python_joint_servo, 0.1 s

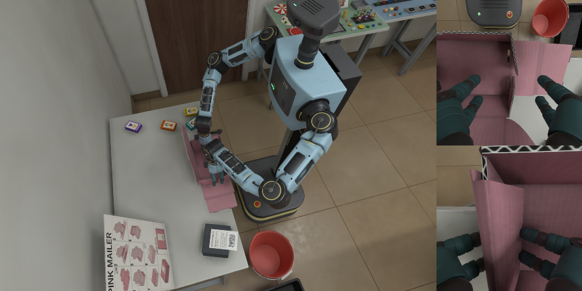R joints 56 26 -93 85 58 -74 -24, 425 -96 809, 0 -6 -100, 0 100 -6, 24, tips 19 -20 109, 19 20 109, -19 20 109, -19 -20 109. L joints 64 38 -90 102 66 -79 -23, 426 122 898, 0 0 -100, 0 100 0, 83, tips 19 49 131, 19 -50 131, -19 -51 131, -19 51 131. Torso joints 802. Base. Camera 542 646 2016, -13 -51 -85, -97 26 -1
right.servo_j([0.975, 0.445, -1.627, 1.483, 1.006, -1.290, -0.413])
right.gripper.move(0.024)
right.move_thumb(0.019, -0.020, 0.109)
right.move_index(0.019, 0.020, 0.109)
right.move_middle(-0.019, 0.020, 0.109)
right.move_ring(-0.019, -0.020, 0.109)
left.servo_j([1.122, 0.661, -1.572, 1.779, 1.159, -1.380, -0.408])
left.gripper.move(0.083)
left.move_thumb(0.019, 0.049, 0.131)
left.move_index(0.019, -0.050, 0.131)
left.move_middle(-0.019, -0.051, 0.131)
left.move_ring(-0.019, 0.051, 0.131)
torso.move(0.802)
base.move(0.000, 0.000, 0.000)

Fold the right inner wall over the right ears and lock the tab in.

right.servo_j([0.975, 0.445, -1.628, 1.482, 1.006, -1.290, -0.414])
left.servo_j([1.116, 0.671, -1.574, 1.776, 1.155, -1.370, -0.418])
left.gripper.move(0.063)
left.move_thumb(0.019, 0.038, 0.131)
left.move_index(0.019, -0.038, 0.131)
left.move_middle(-0.019, -0.039, 0.131)
left.move_ring(-0.019, 0.039, 0.131)
